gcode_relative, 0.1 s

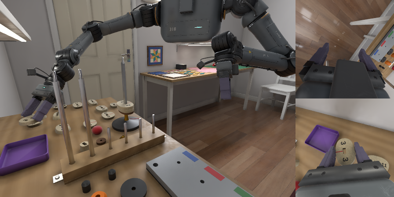R 694 -398 75, 74 2 -67, 4 -100 0, 57. L 330 223 123, 31 17 -93, 95 -10 30, 94. Base. Camera 962 201 297, -85 -42 -31, -44 90 -2

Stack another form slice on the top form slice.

T1 G91 G1 X-13.7 Y13.0 Z13.7 A-0.1 B0.0 C3.5 S52.5
